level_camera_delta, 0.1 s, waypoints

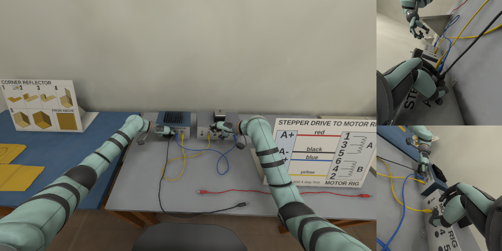R 133 482 412, -22 96 19, -72 -29 62, 14, tips 14 21 91, 14 58 92, 5 37 62. L -99 560 467, 29 91 31, -96 29 3, 2, tips 17 -28 90, 15 -48 93, 5 -38 52. Base. Camera 599, 0 71 70, 100 0 0

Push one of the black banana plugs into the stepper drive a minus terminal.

R500500499500501500499t500500500i500499500m500500499 L500501499499500500507t500505500i499494498m500500502 B500499500
